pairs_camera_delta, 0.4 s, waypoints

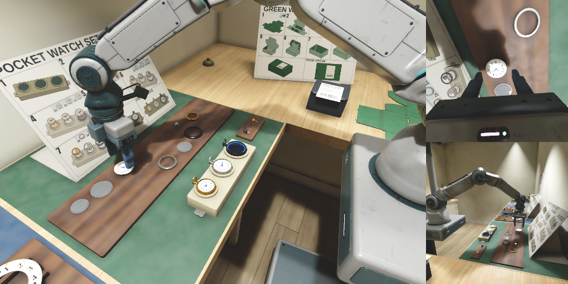R -226 36 596, -2 78 63, 78 41 -48, 59. Base. Camera 468, 2 -77 -64

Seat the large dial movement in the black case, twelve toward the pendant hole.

position x=-2 y=+16 z=+15 rotation rx=+0.5 ry=-0.2 rz=-0.5 | base forward=+0 left=+0 turn_left=+0.0
